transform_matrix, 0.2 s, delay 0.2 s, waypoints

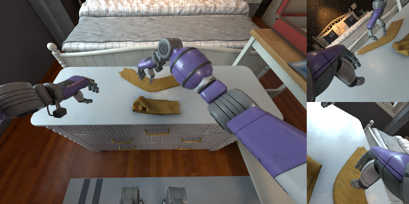R 639 37 208, 0 0 -100, 49 87 0, 35, tips 15 22 125, 21 72 125, 4 72 125, -12 72 122. L 496 253 258, 24 -9 -97, -91 32 -26, 31, tips 15 -24 124, 21 -70 125, 4 -70 125, -12 -71 122. Base. Head 0 56. Camera 197 0 652, 56 0 -83, 0 -100 0
right matrix: -0.870 0.493 -0.003 0.639 0.493 0.870 0.000 0.037 0.002 -0.001 -1.000 0.208; gripper: 0.035; thumb: 0.015 0.022 0.125; index: 0.021 0.072 0.125; middle: 0.004 0.072 0.125; ring: -0.012 0.072 0.122
left matrix: -0.329 -0.913 0.240 0.496 -0.944 0.317 -0.090 0.253 0.006 -0.256 -0.967 0.258; gripper: 0.031; thumb: 0.015 -0.024 0.124; index: 0.021 -0.070 0.125; middle: 0.004 -0.070 0.125; ring: -0.012 -0.071 0.122
base: 0.000 0.000 0.000
head: 0.000 0.976

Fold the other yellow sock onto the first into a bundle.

right matrix: -0.866 0.500 0.000 0.637 0.500 0.866 -0.004 0.039 -0.002 -0.004 -1.000 0.184; ring: -0.012 0.073 0.122
left matrix: -0.329 -0.913 0.240 0.495 -0.944 0.317 -0.090 0.253 0.006 -0.256 -0.967 0.259; gripper: 0.032; index: 0.021 -0.071 0.125; middle: 0.004 -0.071 0.125
